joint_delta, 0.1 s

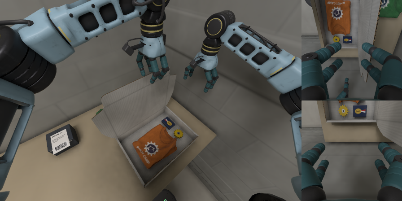R joints 89 43 -72 83 88 -108 5, 532 -237 337, -2 1 -100, 82 57 -1, 95, tips 18 -56 131, 19 56 131, -19 55 131, -19 -56 131. L joints 110 5 -85 67 -74 104 100, 479 -26 422, 0 0 -100, 82 57 0, 36, tips 18 26 131, 19 -26 131, -19 -26 131, -19 27 131. Torso joints 780. Base. Head -3 49. Camera 133 -5 677, 66 -3 -75, -5 -100 0

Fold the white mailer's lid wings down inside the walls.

R516422489388473512464501t500500500i500501500m500500500r500500500 L499508493475492503465501t500501500i500500500m500500500r500500500 B500500500
